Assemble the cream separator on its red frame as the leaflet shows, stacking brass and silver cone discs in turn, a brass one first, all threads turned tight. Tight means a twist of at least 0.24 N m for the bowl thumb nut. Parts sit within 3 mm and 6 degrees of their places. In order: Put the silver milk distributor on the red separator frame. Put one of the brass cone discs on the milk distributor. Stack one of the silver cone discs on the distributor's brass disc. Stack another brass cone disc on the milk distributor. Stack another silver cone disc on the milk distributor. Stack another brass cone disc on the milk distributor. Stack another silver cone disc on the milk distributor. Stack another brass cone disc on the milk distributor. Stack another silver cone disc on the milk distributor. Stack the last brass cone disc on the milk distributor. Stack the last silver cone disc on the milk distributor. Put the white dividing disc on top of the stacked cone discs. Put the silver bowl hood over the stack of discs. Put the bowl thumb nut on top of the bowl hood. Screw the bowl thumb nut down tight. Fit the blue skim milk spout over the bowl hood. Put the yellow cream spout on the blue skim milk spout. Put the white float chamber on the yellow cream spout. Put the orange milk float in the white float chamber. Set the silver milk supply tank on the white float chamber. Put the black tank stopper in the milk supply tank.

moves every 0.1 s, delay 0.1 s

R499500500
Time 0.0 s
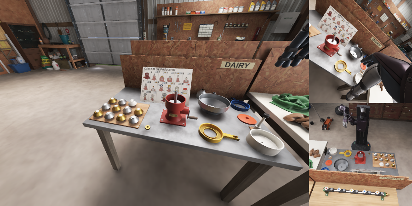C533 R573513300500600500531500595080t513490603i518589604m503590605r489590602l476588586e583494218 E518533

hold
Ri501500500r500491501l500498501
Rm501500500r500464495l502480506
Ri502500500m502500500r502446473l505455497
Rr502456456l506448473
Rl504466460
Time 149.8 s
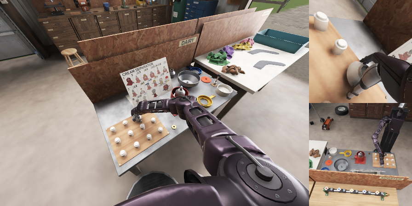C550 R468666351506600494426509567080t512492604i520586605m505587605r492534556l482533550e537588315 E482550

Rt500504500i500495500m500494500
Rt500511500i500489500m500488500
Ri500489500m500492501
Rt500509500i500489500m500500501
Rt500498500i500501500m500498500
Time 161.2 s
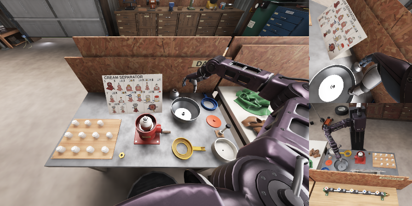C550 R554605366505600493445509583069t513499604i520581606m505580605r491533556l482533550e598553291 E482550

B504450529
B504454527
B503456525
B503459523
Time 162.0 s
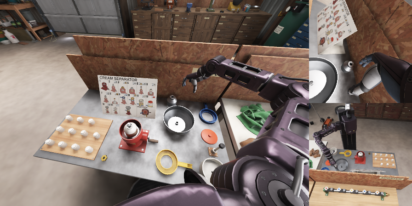C550 R554605365505600493445509583069t513499604i520581606m505580605r491533556l482533550e599553292 E482550

B501478513
B501482511
B501486508
B500491505
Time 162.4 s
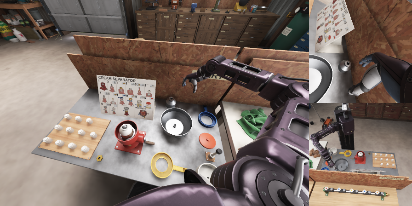C550 R553605365505600493445509583069t513499604i520581606m505580605r491533556l482533550e599553293 E482550

B500495503
hold
hold
hold
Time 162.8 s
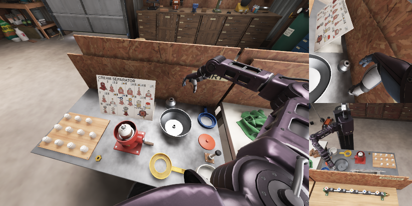C550 R554605365505600493445509583069t513499604i520581606m505580605r491533556l482533550e600553293 E482550

hold
R493505506
R485511513501500501500
R479519520502500501500
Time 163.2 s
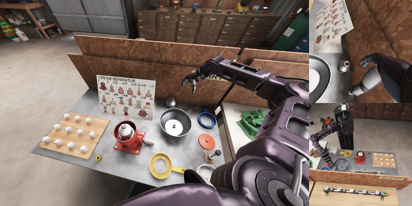C550 R552606368504600493445508583069t513499604i520581606m505580605r491533556l482533550e599554295 E482550

R476525523502500501500
R475531524502501501500
R476534522503501501500
R479537519503500501500
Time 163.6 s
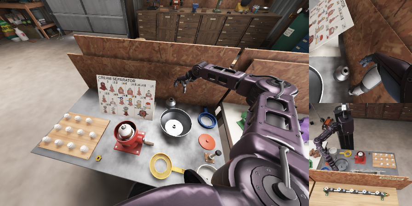C550 R541620378503600495445505584069t513499604i520580606m505580605r491533556l482533550e587560306 E482550

R483539516503500501500
R487539511503501501500
R491538507503501501500e483519506
R495530504502500501500e487515503
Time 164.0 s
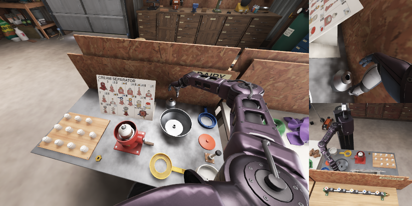C550 R535635384501600498446502584069t513499604i520580606m505580605r491533556l482533550e579566310 E482550

R498520501502500501500e492511502
R499511499
hold
hold
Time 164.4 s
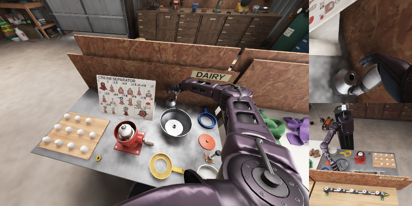C550 R535643385500600500446500584069t513499604i520580606m505580605r491533556l482533550e575572311 E482550

hold
R500506499
R500513499
R499516499
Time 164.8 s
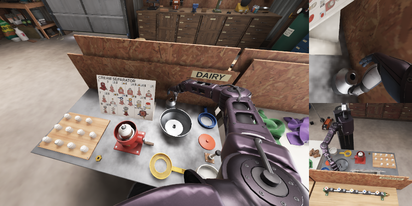C550 R535646385500600500446500584069t513499604i520580606m505580605r491533556l482533550e574573312 E482550

R499515498
R500512498
R500509499
R499505499
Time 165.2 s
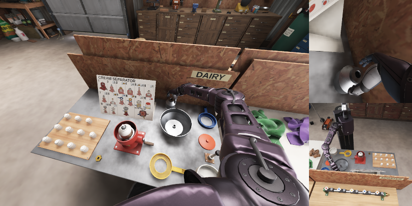C550 R535651385500600500446500584069t513499604i520580606m505580605r491533556l482533550e572576311 E482550

hold
hold
Rt500506500i500495500m500494500
Rt500512500i500489500m500488500
Rt500512500i500489500m500488500
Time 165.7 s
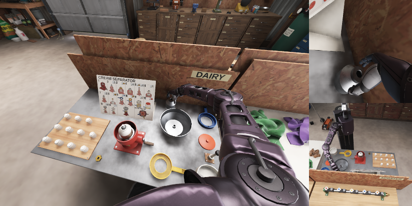C550 R535652385500600500446500584067t513499605i520579606m505579605r491533556l482533550e572577311 E482550

Rt500511500i500490500m500488500
Rt500509500i500490500m500495500
Rt500503500i500495500m500495500
Rt500498500m500499500
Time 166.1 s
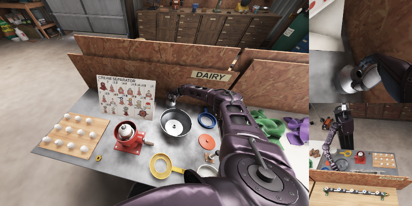C550 R535652385500600500446500584040t513513605i520566606m505565605r491533556l482533550e572577311 E482550

Rt500505499i500497499m500496499r500500499
Rt500513498i499494499m500494499r500500498l501500498
Rt501518497i499492499m500492498r500500497
Ri499492499
Rt501518496i499489498m500490497r500500498l500500498
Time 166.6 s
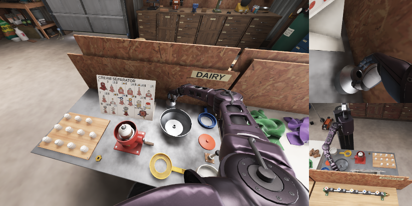C550 R535652385500600500446500584036t513515604i520563606m505563605r491533553l482533548e572577311 E482550

Rm499489497r500500498
Rr500500498l500500498
Rr500500498
R500497499
R500489499i499491498m500491498r500500498l500501498
R499479498500498500500
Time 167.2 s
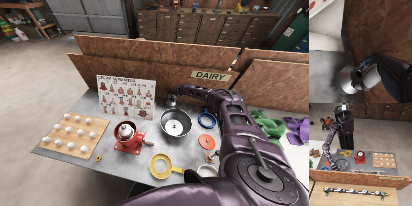C550 R535650385500600500446500584035t513514604i520562605m505562605r492533550l482534545e572576311 E482550

R497467493500496500500t501517497r500501498
R495457488500493500500t501516497l500501499
R492453481500492500500i499492499m500492498l500501499e524473492
R488453474499491500500t500515497i499493499r500501499e522473492
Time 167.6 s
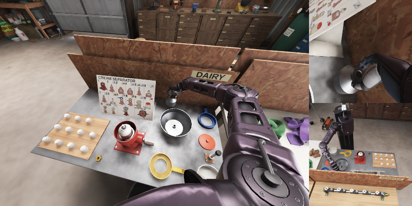C550 R534637381500600501440500580035t513514604i520562605m505562605r492534548l482535543e578570310 E482550

R484457468499490500500t500514498m500493498
R481460465499490500500t500513498i499493499r500501499
R478463463499491500500t500512498i500494499m500494498r500501499
R475467461499491500500t501512498
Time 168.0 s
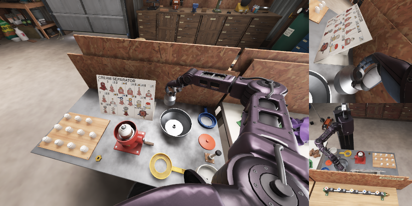C550 R527619368500600500429500571036t512514605i520562606m505562605r492535547l481535543e587560306 E482550

R472470460500490500500i500495499r500501500
R471472461500490500500i499495499
R469474461499490500500t501511498
R467476461499491500500e495490505
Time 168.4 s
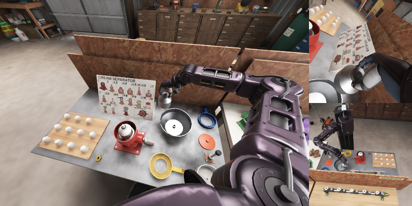C550 R516607352501600501420500560036t513514605i520562606m505563605r492536547l481535543e591556303 E482550

R464477462499491500500t501513498i499494499e492491508
R462479462499490500500t501515497i499493498m500493498e486492513
R462482464499490500500t501517497i499492498m500492498e482492514
R460483464499490500500e476491517
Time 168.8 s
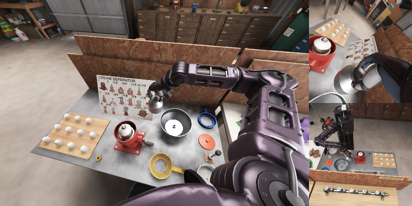C550 R501598336501600501413500549035t513514604i520562605m505562605r492536547l481535543e587553307 E482550

R458485465499491500500t501518497m500491498e470492519
R457487467500491501500e465493519
R455489469500491501500e461494519
R454491470500490500500t501517497e456492518
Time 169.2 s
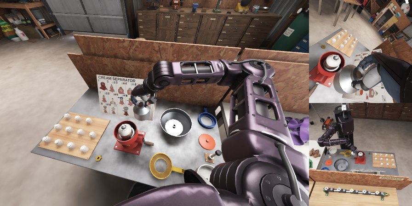C550 R481591321500600500406500534035t513514605i520562605m505562605r492536547l481535543e570548317 E482550

R455496473500491500500t500515497i500493499m500492498
R457500477500492500500t500514497m500493498
R468506484499493501500t500513498i500494499
R480510490500495501500i499494499
